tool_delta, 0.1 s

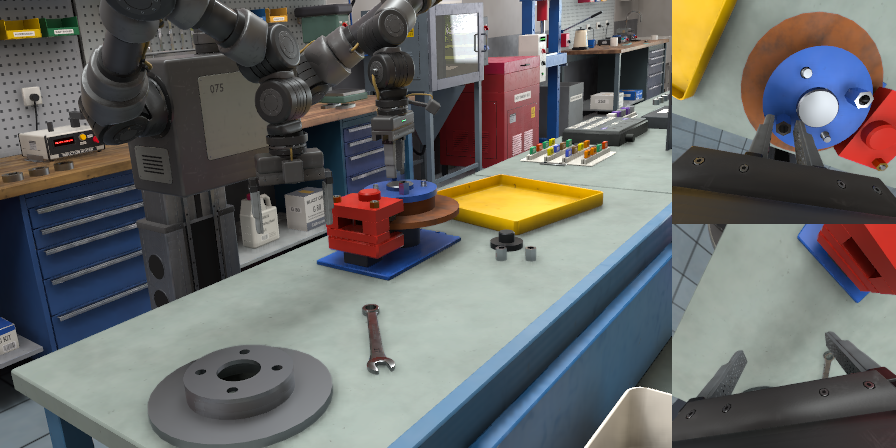R -95 319 1106, 0 100 0, 97 1 23, 110. L 105 305 1390, 0 100 0, -50 0 -87, 28. Base. Camera 459, -2 29 96, 100 7 0

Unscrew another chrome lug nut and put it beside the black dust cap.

R500500500 L499500500500500556500
